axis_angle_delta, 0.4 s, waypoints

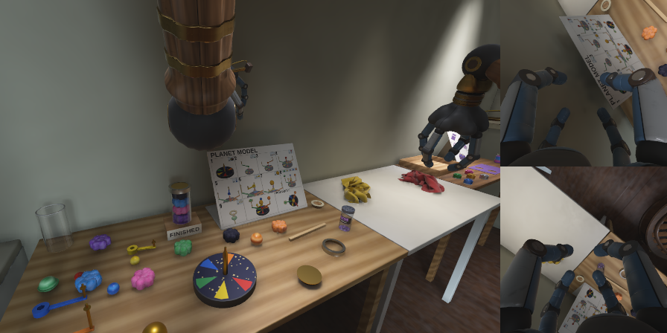R 419 -549 318, 19 -17 -97, 2 99 -17, 58, tips 0 -39 179, 39 0 179, 0 39 179, -39 0 179. L 809 25 425, 36 -44 -82, -92 -33 -22, 88, tips 0 54 179, 54 0 179, 0 -54 179, -54 0 179. Base. Camera -36 247 516, 89 -32 -33, -33 -94 4

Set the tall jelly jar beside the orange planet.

right position: 0.0 0.0 0.0; gripper: 5.9; thumb: 0.0 0.0 0.0; index: 0.0 0.0 0.0; middle: 0.0 0.0 0.0; ring: 0.0 0.0 0.0
left position: -2.0 15.6 0.4; rotation: 0.89 -0.28 -0.37 20.5; gripper: 8.8; thumb: 0.0 0.1 0.0; index: 0.0 0.0 0.0; middle: 0.0 0.0 0.0; ring: 0.0 0.0 0.0
base: 0.0 0.0 0.0
